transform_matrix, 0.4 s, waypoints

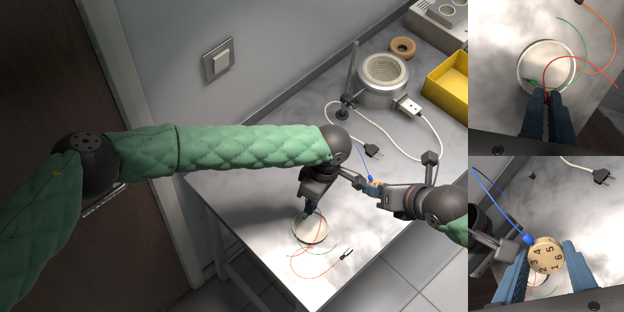R 710 -398 186, 55 45 -70, 28 -89 -36, 39. L 712 -263 80, -22 13 -97, -83 50 25, 7. Camera 158 -187 1190, 52 9 -85, 8 -100 -6
right matrix: 0.785 0.278 0.554 0.710 -0.005 -0.891 0.454 -0.398 0.620 -0.359 -0.698 0.186; gripper: 0.039
left matrix: -0.518 -0.827 -0.217 0.712 -0.855 0.502 0.130 -0.263 0.001 0.253 -0.967 0.080; gripper: 0.007

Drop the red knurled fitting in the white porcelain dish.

right gripper: 0.029
left matrix: -0.518 -0.845 -0.132 0.698 -0.856 0.510 0.088 -0.265 -0.007 0.158 -0.987 0.057; gripper: 0.000
